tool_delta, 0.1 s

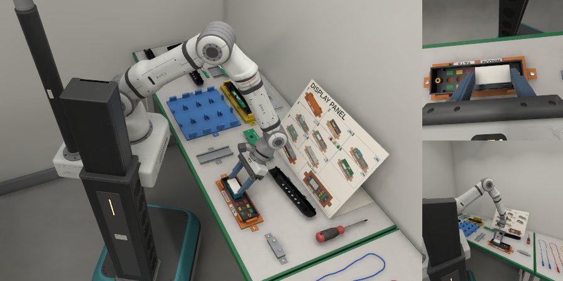R 92 1067 862, -53 82 -22, -38 0 92, 63. Base. Camera 1127, 0 70 71, 100 0 0

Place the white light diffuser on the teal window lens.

R497500504500499500490 B500500500
